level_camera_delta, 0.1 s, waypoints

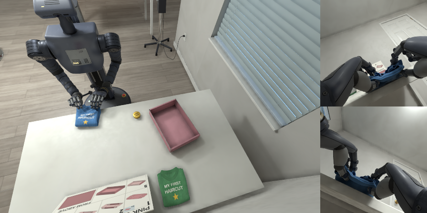R -495 864 512, 50 3 -87, 1 -100 -3, 17, tips 16 29 125, 24 59 126, 6 63 125, -10 40 66, -22 39 60. L -410 862 522, -15 33 -93, -4 94 34, 15, tips 15 -30 125, 21 -59 126, 4 -61 125, -13 -57 122, -27 -61 109. Base. Camera 1677, 4 85 53, 100 -5 0

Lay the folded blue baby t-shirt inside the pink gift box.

R500501500500500500494t499504500i500496500m500497500r500500501l500499500 L500501500500500500495t500496500i500504500m500503500r500504500l500504500 B499500500
